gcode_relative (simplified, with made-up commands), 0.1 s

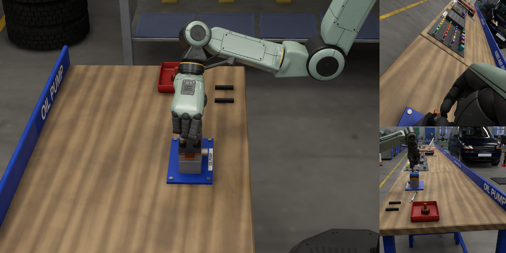R 542 169 935, 0 0 -100, 13 99 0, 1, tips 22 40 128, 24 68 131, 8 52 83, -14 50 73. Base. Camera 471 1494 1859, 5 -83 -56, -100 -5 -2

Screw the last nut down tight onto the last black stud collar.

G91 G1 X0.0 Y0.0 Z-0.5 A0.0 B0.0 C0.0 S0.5
